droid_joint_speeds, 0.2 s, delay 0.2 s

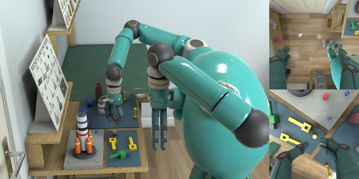R joints 107 58 -98 116 94 -68 129, 411 -129 93, 0 0 -100, 63 -78 0, 27, tips 0 -23 145, 12 22 147, -12 21 147. L joints 129 117 -78 124 -56 113 -50, 259 390 369, 0 0 -100, 0 -100 0, 126, tips 0 75 145, 12 -74 147, -12 -74 147. Torso joints 462. Base. Camera 338 1277 941, -1 -90 -44, -100 1 0

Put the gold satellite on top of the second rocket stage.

[-0.03, -0.02, -0.02, -0.02, -0.03, 0.02, 0.00, 0.77, 0.000, 0.000, 0.000, 0.000, 0.000, 0.000, 0.000, 0.000, 0.000, 0.00, 0.00, 0.00, 0.00, 0.00, 0.00, 0.00, 0.00, 0.000, 0.000, 0.000, 0.000, 0.000, 0.000, 0.000, 0.000, 0.000, 0.000, 0.000, 0.000, 0.00]
